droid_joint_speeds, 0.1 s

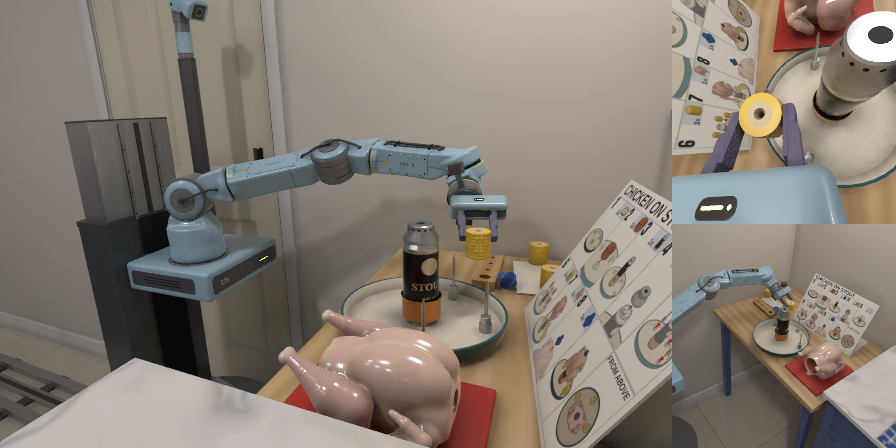R joints -23 77 -63 38 -20 82 -121, 796 -62 168, 16 -83 -53, -98 -19 0, 43. Torso joints 471. Base. Camera 899 -835 401, -42 87 -26, 91 42 -5

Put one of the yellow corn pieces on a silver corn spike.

[0.11, 0.03, 0.02, -0.11, 0.00, 0.00, -0.03, 0.47, 0.000, 0.000, 0.000, 0.00]
